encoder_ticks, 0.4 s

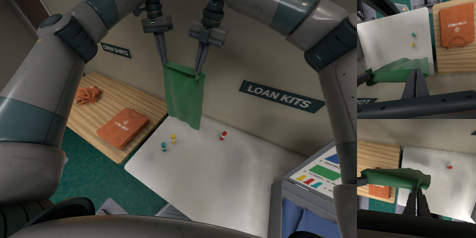R joints 105 16 -81 78 -78 96 -92, 665 -13 561, 6 14 -99, -39 -91 -15, 5. L joints 103 20 -81 55 -78 106 15, 739 156 563, -6 -14 -99, 40 90 -16, 4. Torso joints 898. Base. Head 7 49. Camera 136 10 820, 65 8 -76, 12 -99 0
3241,2233,1121,2940,1160,3143,1000,5,3224,2274,1130,2671,1155,3256,2222,4,898,0,0,2048,2127,2603

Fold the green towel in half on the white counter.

3242,2232,1120,2939,1160,3146,1004,0,3225,2275,1128,2671,1152,3257,2223,0,898,0,0,2048,2127,2602
